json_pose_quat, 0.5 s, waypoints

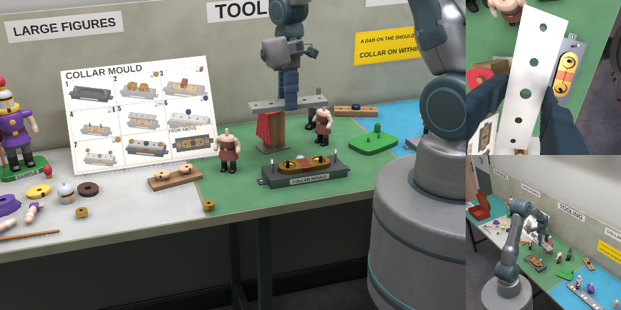R 501 93 177, -8 2 -100, -96 28 8, 53. Base. Camera -608 779 691, 81 -37 -45, -44 -90 -5
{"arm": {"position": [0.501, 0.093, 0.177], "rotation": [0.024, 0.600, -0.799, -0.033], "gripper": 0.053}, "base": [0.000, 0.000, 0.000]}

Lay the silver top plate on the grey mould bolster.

{"arm": {"position": [0.406, 0.104, 0.116], "rotation": [0.027, 0.621, -0.783, -0.036], "gripper": 0.043}}
